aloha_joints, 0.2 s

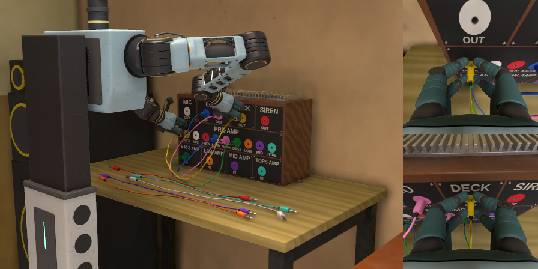R joints 97 35 -118 115 18 -71 -162, 578 -108 251, 88 -1 -48, -1 -100 0, 6, tips 19 -11 131, 19 11 131, -19 12 131, -19 -12 131. L joints 94 38 -134 110 1 -62 -147, 577 176 159, 88 0 -47, 0 -100 0, 6, tips 19 11 131, 19 -11 131, -19 -13 131, -19 12 131. Torso joints 780. Base. Camera -914 -1268 511, 73 66 -18, 67 -75 0
[1.637, 0.666, -2.342, 1.916, 0.018, -1.074, -2.572, 0.05, 0.019, 0.011, 0.131, 0.019, -0.011, 0.131, -0.019, -0.013, 0.131, -0.019, 0.012, 0.131, 1.687, 0.613, -2.062, 2.010, 0.310, -1.233, -2.826, 0.06, 0.019, -0.011, 0.131, 0.019, 0.011, 0.131, -0.019, 0.012, 0.131, -0.019, -0.012, 0.131, 0.780, 0.000, 0.000, 0.000]

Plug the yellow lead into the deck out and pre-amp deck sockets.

[1.632, 0.659, -2.340, 1.898, 0.015, -1.065, -2.569, 0.00, 0.019, 0.005, 0.131, 0.019, -0.006, 0.131, -0.019, -0.001, 0.127, -0.019, 0.001, 0.127, 1.684, 0.610, -2.061, 1.994, 0.306, -1.223, -2.827, 0.01, 0.019, -0.007, 0.132, 0.019, 0.006, 0.131, -0.019, 0.001, 0.127, -0.019, -0.001, 0.127, 0.780, 0.000, 0.000, 0.000]
